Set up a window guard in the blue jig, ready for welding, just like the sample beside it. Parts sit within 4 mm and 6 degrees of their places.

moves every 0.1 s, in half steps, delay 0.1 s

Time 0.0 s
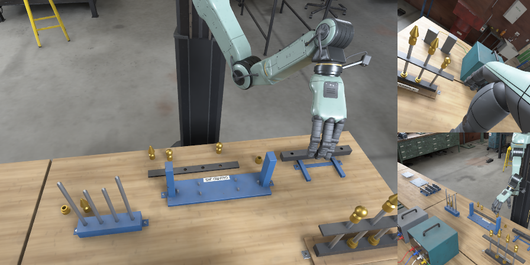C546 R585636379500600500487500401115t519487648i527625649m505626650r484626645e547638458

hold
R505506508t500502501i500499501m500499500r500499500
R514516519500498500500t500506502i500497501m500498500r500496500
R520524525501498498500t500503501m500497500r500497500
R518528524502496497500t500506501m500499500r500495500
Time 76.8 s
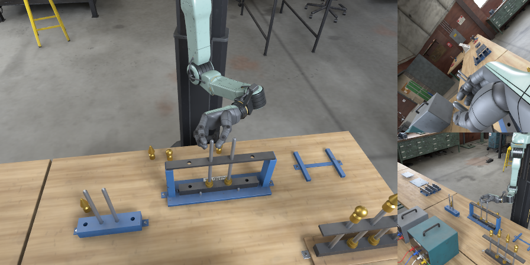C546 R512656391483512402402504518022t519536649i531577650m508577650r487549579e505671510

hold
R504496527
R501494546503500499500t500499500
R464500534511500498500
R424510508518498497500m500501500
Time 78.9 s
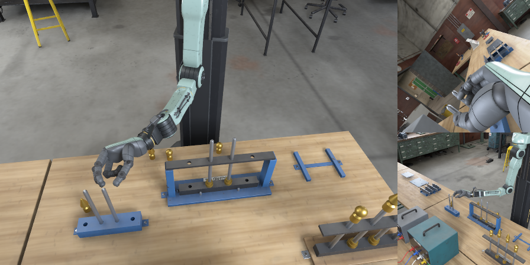C546 R437668363491511401400500509025t519534649i531578650m508579650r487549580e495670500

hold
hold
R499502480497500501500
R498502463t500502500i500497500m500498500
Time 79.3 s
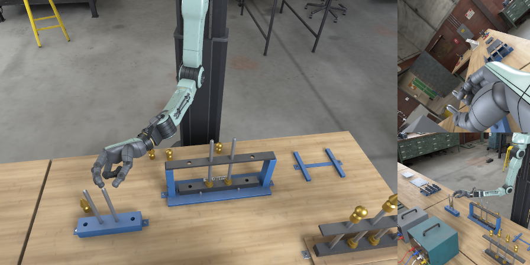C546 R437668363491511401400500509025t519534649i531578650m508579650r487549580e495670500

R498504463i500498500m500499500
R499504476t501506499i500497499m500497499r500500498
R499500490t500499500i500499500m501500500r500499500
Rt500503499i500498499m500498499r500500499
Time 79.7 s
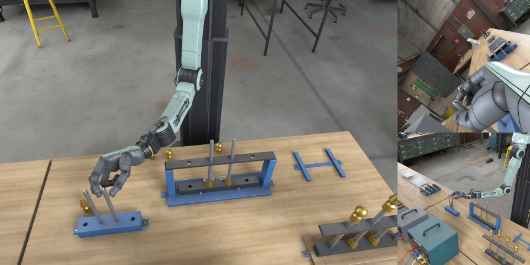C546 R436669356491510401400500509019t520538648i531575650m508577649r487549579e493668494

R499500502t500499500i500501500m500500501r500500501
Rt500501500i500499500m500499500
Rt500504500i500498500m500498500r500500498
Rt500500501i500498500m500498500r500500501
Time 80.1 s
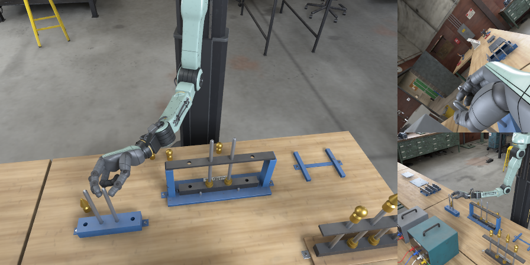C546 R436668356491510401400500509018t520538648i531574650m508576650r487548579e493668493

Rt500503500i500496500m500496500r500500501
Rt500503500i500496500m500496500
Rt500504500m500495500
Rt500503500i500496500m500495500
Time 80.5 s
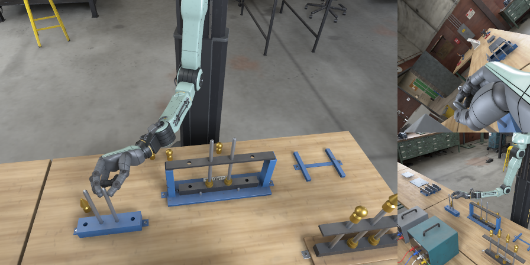C546 R436668356491510401400500509011t520541648i531571650m508572650r487548580e493668493

Rt500498500i500501500m500495500
Rt500501500i499500500m500500499
Rt500506498i499498499m500499499r500500498
Rt501512497i499496499m500498498r500500496
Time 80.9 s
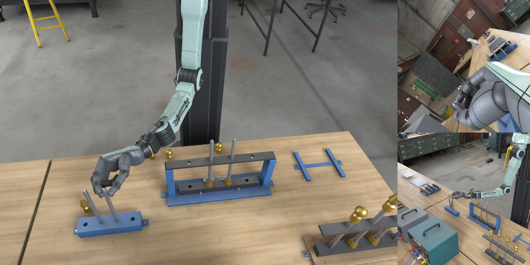C546 R436668356491510401400500509010t520540649i530570650m508569650r487548580e493668493

hold
Ri500496498m500496498r500500496
Ri500495498m499495498r500500497
Rr500500497
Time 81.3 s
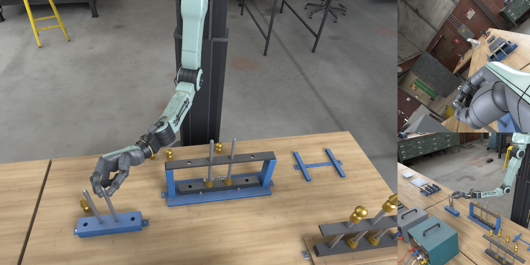C546 R436668356491510401400500509007t520543648i530570650m509570649r487549575e493668493

Rr500500497
hold
R500498500r500501497
R500490500
R500480500r500501497
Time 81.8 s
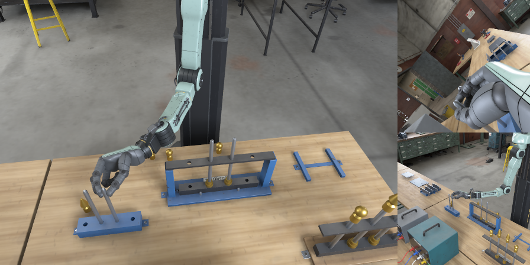C546 R436668356491510401400500509007t520543648i531569649m508570649r487549571e493668493

R500466500
R502454501r500501498
R504446500
R509444501
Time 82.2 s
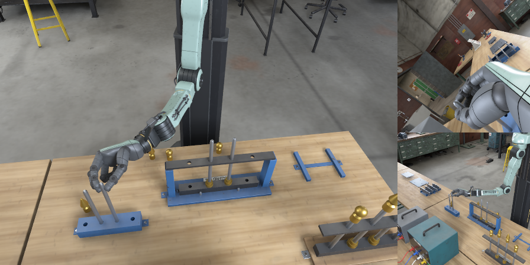C546 R436660356491510401400500509007t519543648i531569649m508570649r487550568e493668493

R522442507r499501499
R540440512
R561440516498502499500
R575444520498504499500
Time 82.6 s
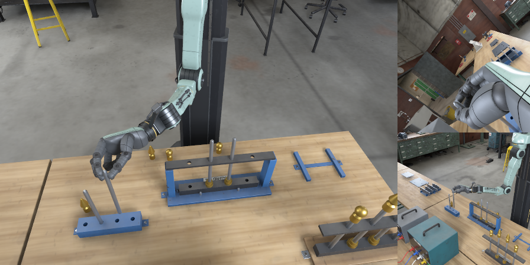C546 R445646358490510401401501510007t519543648i531569649m508570650r486551567e495669493

R585448524
R588452526499502502500
R586452529499502502500
R583452534500502500500
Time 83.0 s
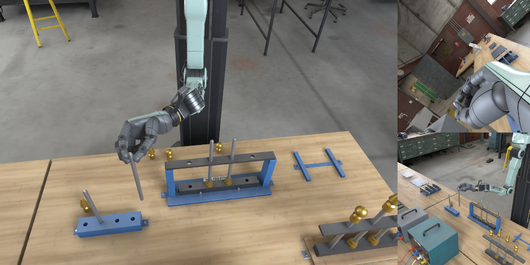C546 R464635364488510401401500513007t519543648i531569649m508570650r486551567e500669496

R578450541500502500500
R575446546
R570444550497502501500
R567446555497504501500
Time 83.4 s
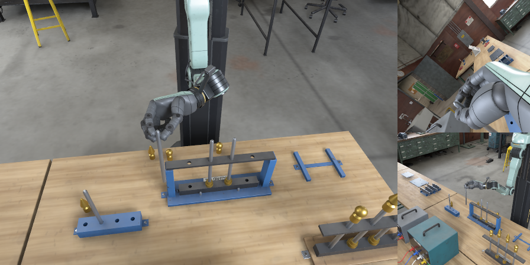C546 R480624374486510402401500514007t519543648i531569649m508570650r486551567e504669497

R563456557
R557470556500502500500
R545494545500502500500
R532512532
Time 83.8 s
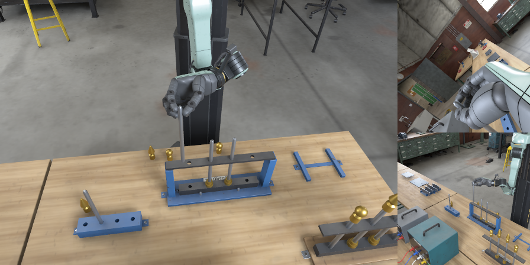C546 R491617385484510402401501516007t519543648i531569649m508570650r486551567e506670499

R517520518499502502500
R506518506
R502510501
R500504500
